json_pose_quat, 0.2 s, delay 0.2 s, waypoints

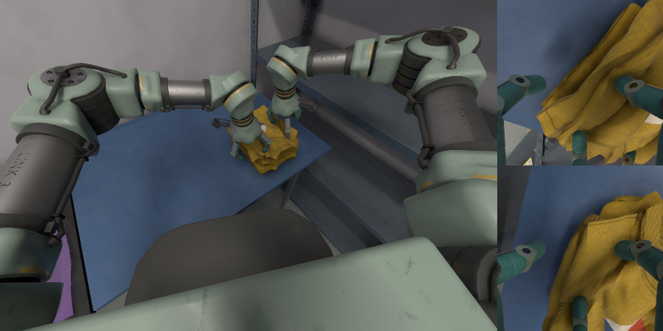R 573 -254 89, 11 -21 -97, -31 92 -24, 80, tips 0 -49 147, 42 24 147, -42 24 147. L 497 -103 81, 15 -17 -97, 99 9 14, 80, tips 0 48 147, 41 -24 147, -41 -24 146. Base. Head -12 54. Camera 97 -16 551, 57 -12 -82, -20 -98 0
{"right": {"position": [0.573, -0.254, 0.089], "rotation": [0.039, -0.165, 0.979, -0.115], "gripper": 0.080, "thumb": [0.000, -0.049, 0.147], "index": [0.042, 0.024, 0.147], "middle": [-0.042, 0.024, 0.147]}, "left": {"position": [0.497, -0.103, 0.081], "rotation": [0.113, 0.675, 0.729, -0.012], "gripper": 0.080, "thumb": [0.000, 0.048, 0.147], "index": [0.041, -0.024, 0.147], "middle": [-0.041, -0.024, 0.146]}, "base": [0.000, 0.000, 0.000], "head": [-0.202, 0.950]}

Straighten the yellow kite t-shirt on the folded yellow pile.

{"right": {"position": [0.573, -0.254, 0.087], "rotation": [0.039, -0.170, 0.978, -0.115], "gripper": 0.084, "thumb": [0.000, -0.048, 0.146], "index": [0.043, 0.026, 0.147], "middle": [-0.043, 0.026, 0.146]}, "left": {"position": [0.497, -0.106, 0.086], "rotation": [0.111, 0.670, 0.734, -0.013], "gripper": 0.079, "index": [0.042, -0.024, 0.147], "middle": [-0.041, -0.024, 0.147]}, "head": [-0.204, 0.950]}
